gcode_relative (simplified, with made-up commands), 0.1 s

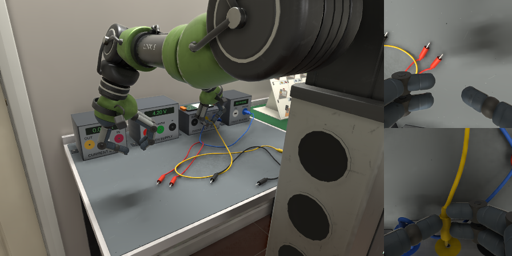R 448 -126 45, 5 -5 -100, -5 100 -6, 4, tips 0 -14 128, 12 7 130, -12 8 131. L 259 229 113, 0 -32 -95, 27 91 -31, 26, tips 0 22 129, 12 -21 131, -12 -21 131. Base. Camera -267 402 392, 78 -49 -38, -53 -85 1

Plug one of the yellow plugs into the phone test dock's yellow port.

T1 G91 G1 X0.5 Y0.1 Z0.1 A0.0 B0.0 C0.0 S0.0
T2 G91 G1 X0.0 Y0.0 Z0.0 A0.0 B0.0 C0.0 S26.8
